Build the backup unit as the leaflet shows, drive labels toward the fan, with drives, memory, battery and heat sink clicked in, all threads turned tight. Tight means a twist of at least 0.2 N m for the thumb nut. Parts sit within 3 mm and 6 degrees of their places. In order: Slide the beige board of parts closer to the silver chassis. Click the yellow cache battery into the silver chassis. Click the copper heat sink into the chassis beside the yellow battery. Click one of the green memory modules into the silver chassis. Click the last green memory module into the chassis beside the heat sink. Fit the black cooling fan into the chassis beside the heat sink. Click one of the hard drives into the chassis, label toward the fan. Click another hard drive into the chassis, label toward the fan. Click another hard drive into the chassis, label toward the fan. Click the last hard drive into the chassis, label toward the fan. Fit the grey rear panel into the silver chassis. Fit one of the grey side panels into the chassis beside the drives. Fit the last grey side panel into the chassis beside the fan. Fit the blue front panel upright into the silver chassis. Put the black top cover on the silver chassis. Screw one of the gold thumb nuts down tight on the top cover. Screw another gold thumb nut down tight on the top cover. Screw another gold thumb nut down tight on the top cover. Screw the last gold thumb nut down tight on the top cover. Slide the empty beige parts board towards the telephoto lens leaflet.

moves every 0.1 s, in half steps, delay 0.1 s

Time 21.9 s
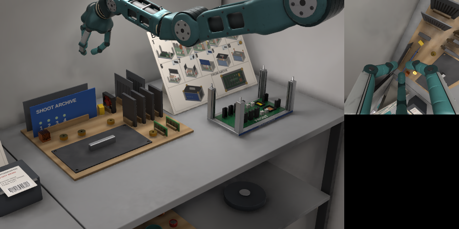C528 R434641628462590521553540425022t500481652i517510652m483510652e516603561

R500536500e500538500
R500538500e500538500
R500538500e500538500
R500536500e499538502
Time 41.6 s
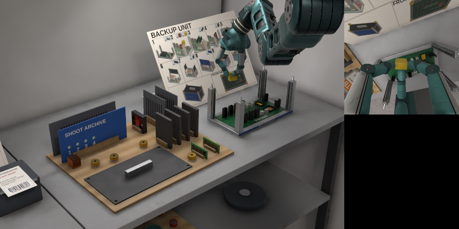C528 R557670649500600499595500470015t500477651i518511651m497502646e576625579

R561526506501590498500t501526486i471477477
R560530505501590498500t501526486i471477476
R558536504501588498500t501526486i471477476
R554540503501584498500t501526486i471477476m512493491
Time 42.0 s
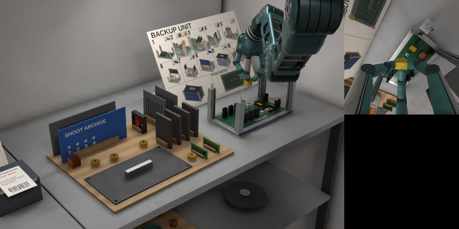C528 R568675650500600499565500424015t500477651i518511651m497502646e578632574

R545546502501570498500t501526486i471477477
R534550499500552500500t501526486i472477477
R518544498500530500500t501526486i472477477
R507534497t501524487i473477478m510495493
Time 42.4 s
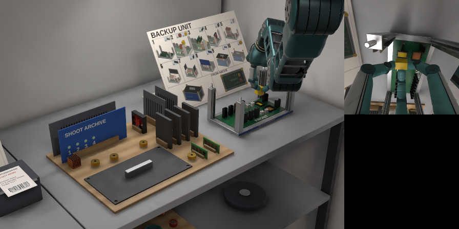C528 R577685650499600499524500403015t500477651i518511651m497502646e579637568

R500518500501502498500t501519491i480480485m503499499
Rt501519491i479480485m503499499
Rt501519491i479480485
Rt501519491i479480485m504498498
